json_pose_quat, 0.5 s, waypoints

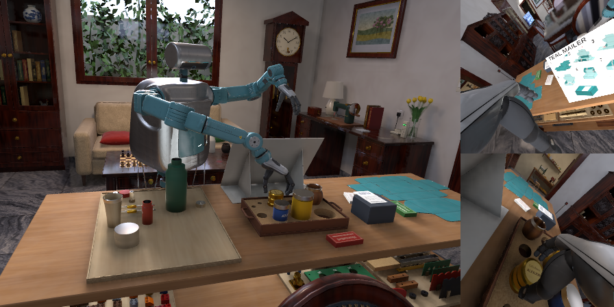R 667 -130 915, 2 2 -100, 88 47 2, 67, tips 15 6 124, 24 87 125, 7 88 126. L 468 360 1151, 0 0 -100, -99 17 0, 96, tips 15 12 123, 23 -106 124, 6 -106 125. Base. Camera 1128 -1218 1391, -51 81 -28, 84 55 6
{"right": {"position": [0.667, -0.130, 0.915], "rotation": [0.002, 0.513, 0.858, 0.011], "gripper": 0.067, "thumb": [0.015, 0.006, 0.124], "index": [0.024, 0.087, 0.125], "middle": [0.007, 0.088, 0.126]}, "left": {"position": [0.468, 0.360, 1.151], "rotation": [0.000, -0.645, 0.764, 0.001], "gripper": 0.096, "thumb": [0.015, 0.012, 0.123], "index": [0.023, -0.106, 0.124], "middle": [0.006, -0.106, 0.125]}, "base": [0.000, 0.000, 0.000]}

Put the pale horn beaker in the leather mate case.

{"right": {"position": [0.593, -0.215, 1.040], "rotation": [0.004, 0.568, 0.823, 0.004], "thumb": [0.016, 0.005, 0.124]}, "left": {"position": [0.468, 0.360, 1.152]}}
